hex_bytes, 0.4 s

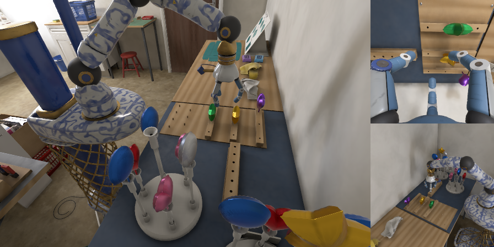R 126 405 624, 1 100 1, 69 -1 72, 73, tips 0 -45 147, 38 22 147, -39 23 147. Base. Camera 600, -4 64 77, 100 7 0

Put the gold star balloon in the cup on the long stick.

7C6B89A5482B8197EC7B9800800800800800800800800800800800800
